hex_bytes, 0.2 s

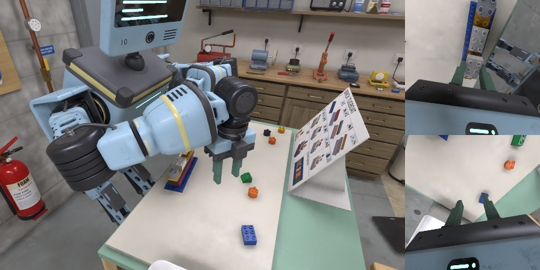R 71 385 446, 0 100 0, 87 1 50, 44. L -51 463 682, 0 100 0, -96 0 26, 31. Base. Camera 571, 1 52 85, 100 -3 0

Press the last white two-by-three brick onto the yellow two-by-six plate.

80080080080080080098D801800827800800800FF8800800800
